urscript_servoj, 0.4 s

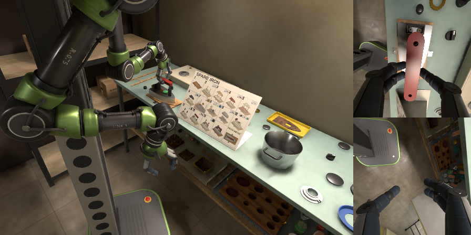R joints -3 -48 130 0 -104 1, 161 -217 152, 31 1 -95, 95 4 31, 49, tips 0 -34 146, 12 32 147, -12 32 147. L joints 49 -7 104 18 -61 152, 365 501 152, 1 0 -100, 91 41 0, 24, tips 0 21 145, 12 -19 146, -12 -19 146. Torso joints 827. Base. Camera 13 -731 775, 28 76 -59, 95 -31 4
servoj([-0.0513, -0.8407, 2.2730, 0.0029, -1.8175, 0.0124]) # right
rq_move(155) # right
set_thumb([0.000, -0.034, 0.146]) # right
set_index([0.012, 0.032, 0.147]) # right
set_middle([-0.012, 0.032, 0.147]) # right
servoj([0.8540, -0.1302, 1.8206, 0.3167, -1.0573, 2.6518]) # left
rq_move(207) # left
set_thumb([0.000, 0.021, 0.145]) # left
set_index([0.012, -0.019, 0.146]) # left
set_middle([-0.012, -0.019, 0.146]) # left
set_torso([0.827])
set_base([0.000, 0.000, 0.0000])

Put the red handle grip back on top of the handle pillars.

set_index([0.012, 0.033, 0.147]) # right
set_middle([-0.012, 0.033, 0.147]) # right
servoj([0.8529, -0.1323, 1.8157, 0.3175, -1.0503, 2.6499]) # left
rq_move(237) # left
set_thumb([0.000, 0.014, 0.143]) # left
set_index([0.012, -0.012, 0.144]) # left
set_middle([-0.012, -0.013, 0.145]) # left
set_base([0.000, 0.000, -0.0001])
